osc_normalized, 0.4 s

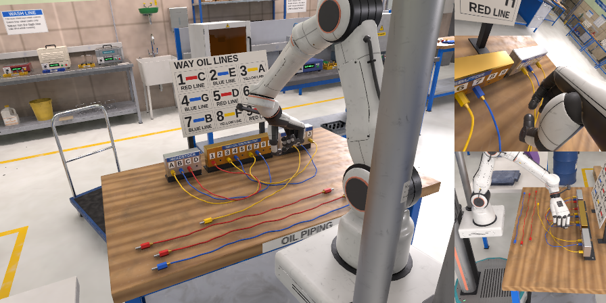R 584 -146 77, -2 -2 -100, 31 -95 1, 2, tips 25 49 154, 25 85 157, 9 61 105, -14 58 93, -31 55 84. Base. Camera -306 532 590, 82 -41 -41, -47 -88 -6

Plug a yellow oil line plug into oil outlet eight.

[-0.211, 0.549, -0.013, 0.060, -0.006, 0.459, 0.96, 0.000, 0.000, 0.000, 0.000, 0.000, 0.000, 0.000, 0.000, 0.000, 0.000, 0.000, 0.000, 0.000, 0.000, 0.000, 0.000, 0.000, 0.000]
